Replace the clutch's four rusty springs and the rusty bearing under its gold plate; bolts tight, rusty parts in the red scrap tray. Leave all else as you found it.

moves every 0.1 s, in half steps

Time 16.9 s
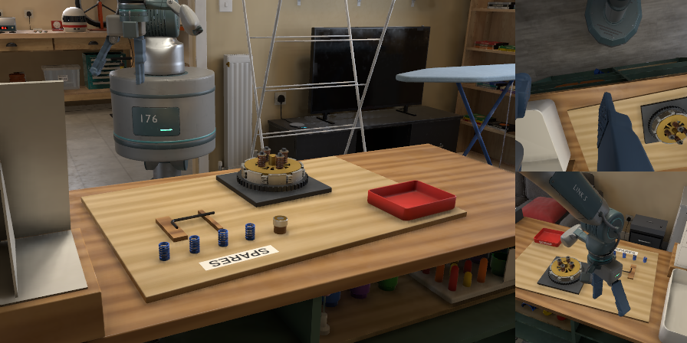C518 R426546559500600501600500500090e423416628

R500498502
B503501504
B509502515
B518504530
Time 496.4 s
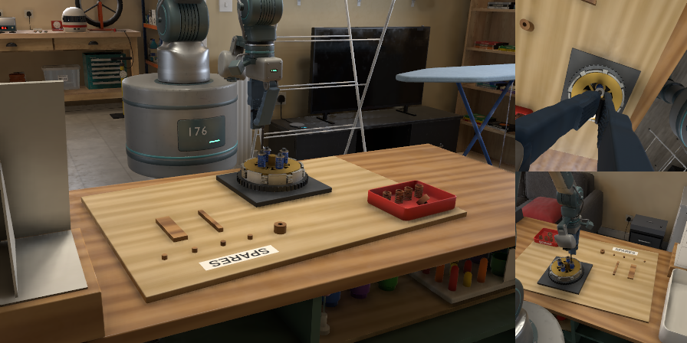C518 R500565525501600501441499581003e472425577

R503498495500390500500
R503498497499410499500
R504498499497436500500
R501496502498466501500
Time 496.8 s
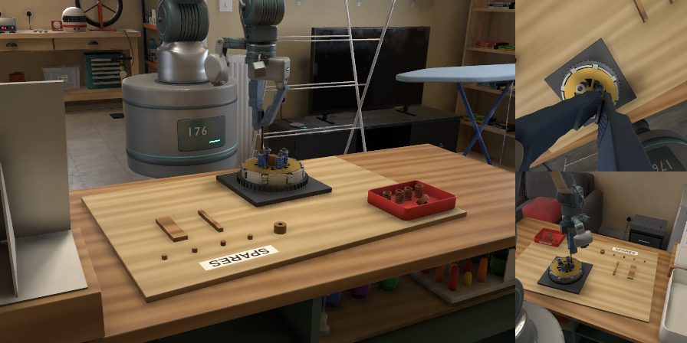C518 R501565524500600501406500533003e472426577

R501496502500488500500
hold
hold
R499500503
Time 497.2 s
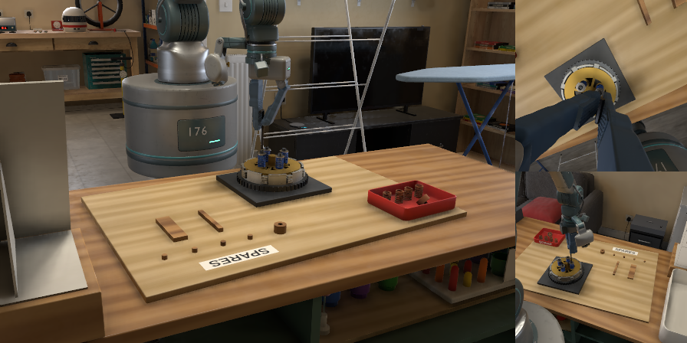C518 R501565524501600501405500531003e472426577

R499504503
R499508503
R499508503
R499504503
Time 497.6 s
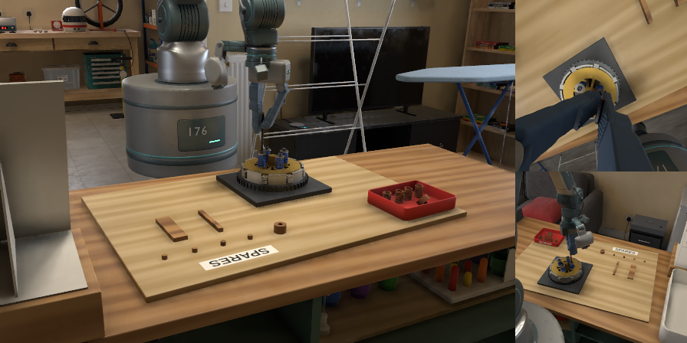C518 R501567524501600501405500531003e473427576

hold
hold
R499500503500526500500
R495500504500556500500
R494500507500582500500
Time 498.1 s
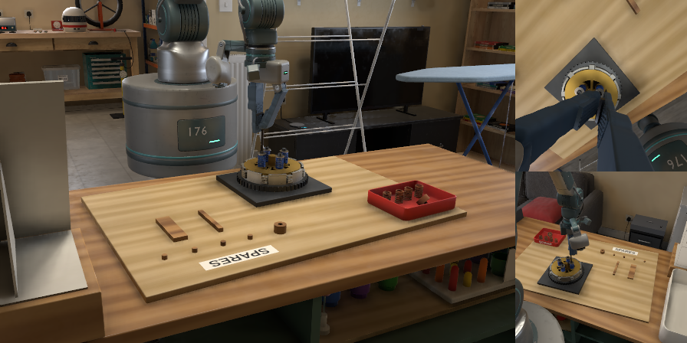C518 R500567525501600501417500556003e473427576

R495500507500598500500
R496500508502606499500
R498500509501610498500
R500500509501610498500
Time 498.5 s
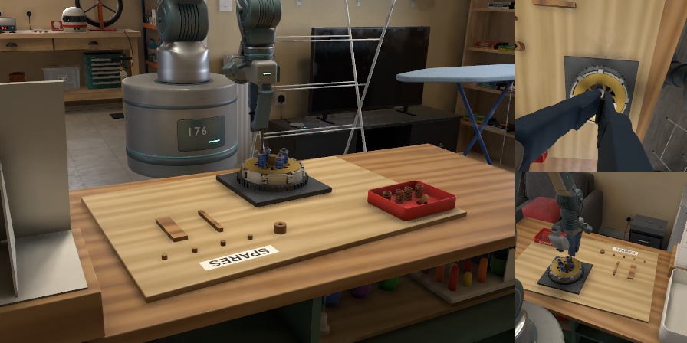C518 R499567526501600500482500598003e472426577

R502500509501608498500
R503500508500608498500
R505500507500608498500
R506500506499608498500
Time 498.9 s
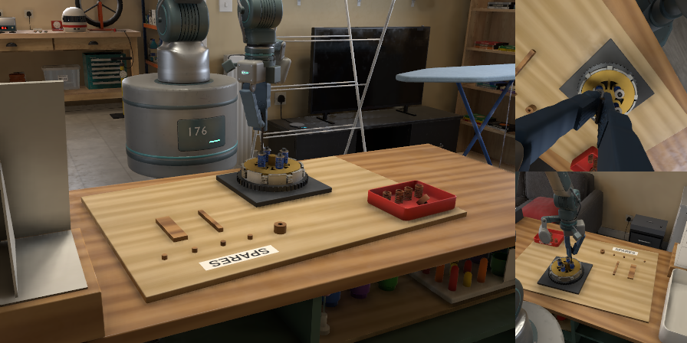C518 R500567528501600500558500581003e472425578

R507500505499610498500
R508500503499610498500
R509500502498608499500
R509500500497608496500
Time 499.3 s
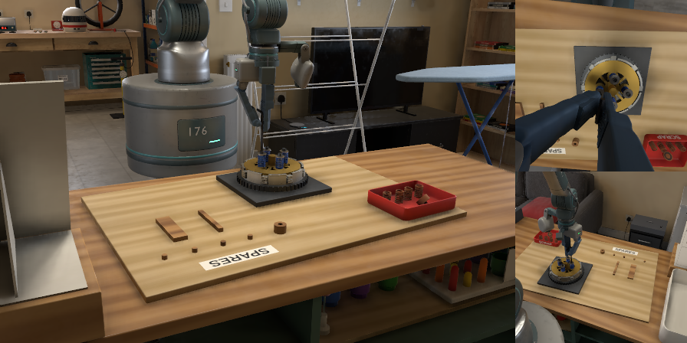C518 R502567529499600500599501513003e474425578

R509500498497610497500
R508500496498610498500
R507500495498608498500
R506500493497606499500
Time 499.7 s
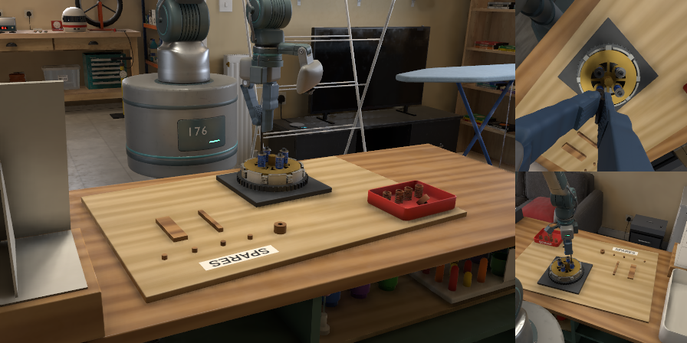C518 R503567528499600500578501437003e475426578

R504500492497608499500
R501500490499610499500
R499500490497610498500
R497500490496608499500
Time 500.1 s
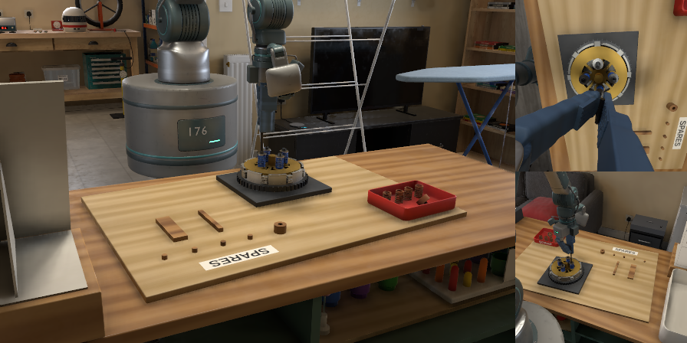C518 R504567526499600501507501400003e475427577

R497500491498606500500
R496500492498608500500
R494500493498606500500
R494500496498586501500
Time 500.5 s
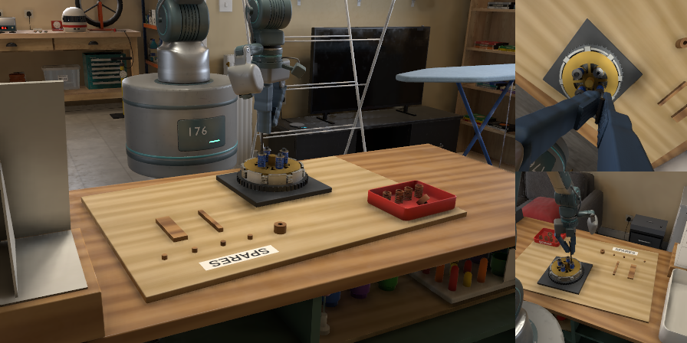C518 R503567525499600502435501424003e475427576

R495498496498560501500
R497492500499526501500
R499486502499490502500
R502484504499448502500
